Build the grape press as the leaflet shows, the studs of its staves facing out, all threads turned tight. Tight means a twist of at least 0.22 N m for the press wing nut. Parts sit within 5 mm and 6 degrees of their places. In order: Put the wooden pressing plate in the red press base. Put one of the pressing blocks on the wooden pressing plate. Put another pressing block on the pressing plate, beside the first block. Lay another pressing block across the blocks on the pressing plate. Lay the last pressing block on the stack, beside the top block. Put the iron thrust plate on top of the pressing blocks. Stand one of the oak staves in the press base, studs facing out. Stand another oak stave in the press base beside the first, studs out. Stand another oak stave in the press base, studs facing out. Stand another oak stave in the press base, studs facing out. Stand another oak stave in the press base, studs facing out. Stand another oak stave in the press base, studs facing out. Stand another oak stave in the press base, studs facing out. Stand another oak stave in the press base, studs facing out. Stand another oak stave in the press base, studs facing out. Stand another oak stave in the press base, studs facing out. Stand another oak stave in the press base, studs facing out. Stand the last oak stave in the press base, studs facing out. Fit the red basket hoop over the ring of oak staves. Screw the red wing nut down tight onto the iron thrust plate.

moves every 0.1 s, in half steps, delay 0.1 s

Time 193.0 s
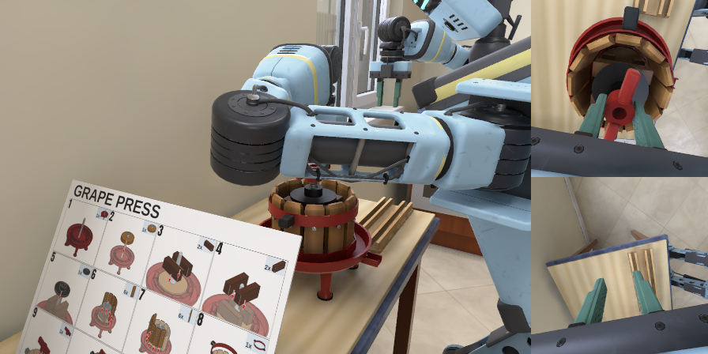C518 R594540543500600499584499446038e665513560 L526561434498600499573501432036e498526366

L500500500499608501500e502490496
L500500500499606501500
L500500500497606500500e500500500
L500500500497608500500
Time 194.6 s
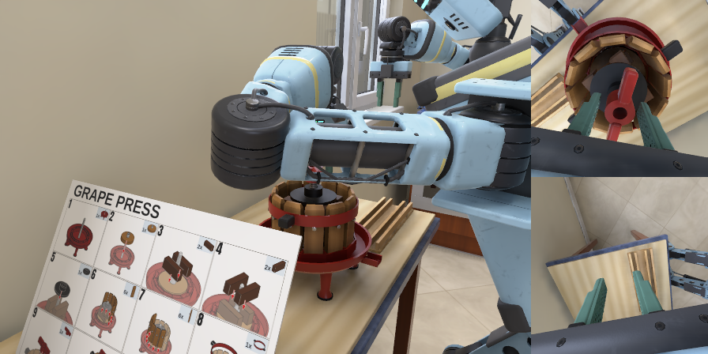C518 R594540543500600498584499446038e665512560 L526561434497600501401497488052e498527366

L500462500e503466497
L500466500e504456496
L500478500e504474496
Le501492499
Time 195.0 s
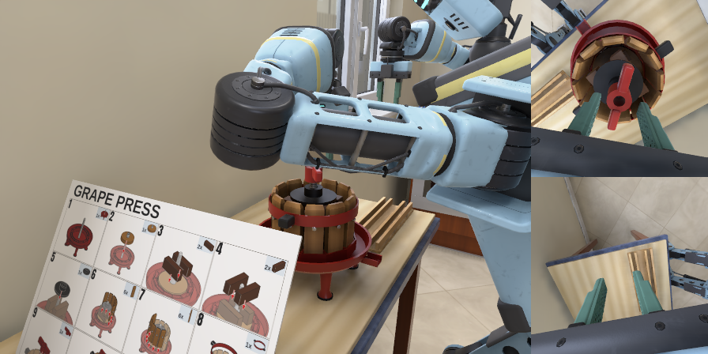C518 R594540543500600498584499446038e665512560 L526553434497600501401497488052e499520365

hold
hold
L500500500500500500460
L500500500500500500460
L500500500500500500460
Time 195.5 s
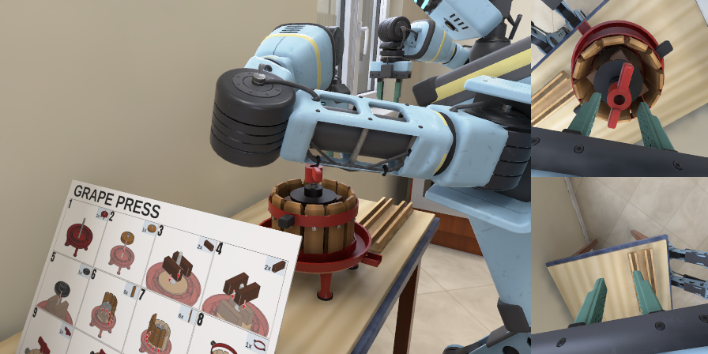C518 R594540543500600498584499446038e665513560 L526553434497600501401497488052e499519365

L500500500500500500462
hold
hold
hold
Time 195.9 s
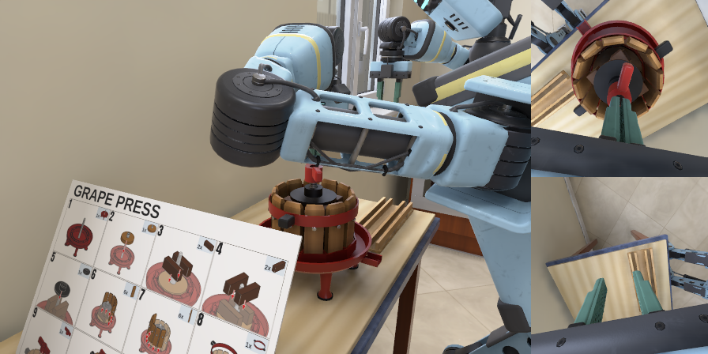C518 R594540543500600499584499446038e665513560 L526553434497600501401497488000e499519365

hold
L504500499
L513500493499500499500
L529500487
L543500482499500496500
